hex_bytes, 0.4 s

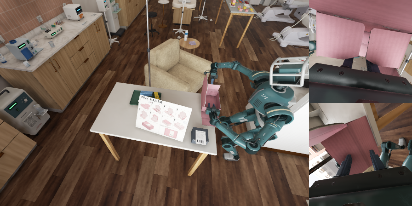R 578 976 1052, -16 62 -77, 35 76 54, 50. L 525 1008 827, 20 18 96, -98 -3 21, 31. Base. Camera 1929, 0 76 64, 100 0 0

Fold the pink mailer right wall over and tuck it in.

87B7B29B17FC80A7EC8B3800800800800800800B02800800800
